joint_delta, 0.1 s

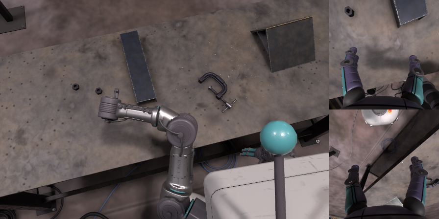R joints 152 -3 54 86 -21 -76 -34, 275 25 168, 0 0 -100, 0 100 0, 83, tips 0 -50 96, 8 49 97, -8 49 97. L joints 125 14 -98 94 74 -82 0, 198 512 137, 27 18 -95, 36 -93 -7, 83, tips 0 50 96, 8 -49 97, -8 -49 97. Torso joints 194. Camera -14 187 1051, 30 19 -93, 51 -86 -1

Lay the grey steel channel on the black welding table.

R500500500500500501500500 L472497543443564541618500
